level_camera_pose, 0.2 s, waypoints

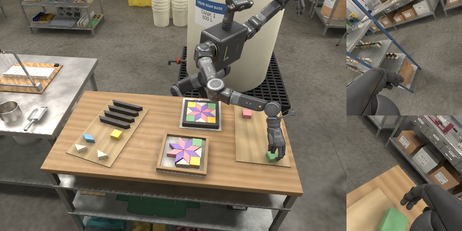R 497 1037 833, 0 100 0, 16 0 -99, 60, tips 14 9 124, 24 84 125, 7 84 125, -10 40 66, -21 39 59. L 706 649 1604, 0 100 0, -67 0 74, 96, tips 15 12 123, 21 -106 124, 4 -106 125, -13 -107 122, -28 -104 102. Base. Camera 1100, -1 69 73, 100 1 0
R624759458500600500516500401060t500500500i500500500m500500500r500500500l500500500 L676662651500600500433500574096t500500500i500500500m500500500r500500500l500500500 B500500500

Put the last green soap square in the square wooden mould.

R624764458500600500516500401059
